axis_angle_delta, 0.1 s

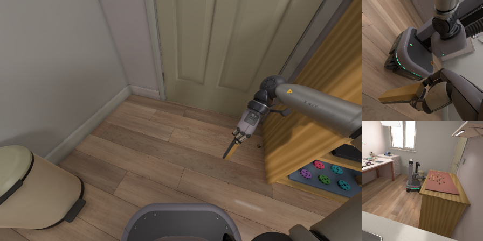R 396 -212 405, 10 15 -98, -83 56 0, 17, tips 12 18 105, 12 57 105, 6 37 53, -8 36 47. Base. Head 0 48. Camera 129 -1 800, 67 0 -74, 0 -100 0

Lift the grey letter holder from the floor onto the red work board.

position: 0.0 0.0 1.9; gripper: 0.2; thumb: 0.1 1.7 -0.4; index: 0.3 -1.5 -0.4; middle: 0.0 0.0 0.0; ring: 0.0 0.0 0.0
base: 0.0 0.0 0.0
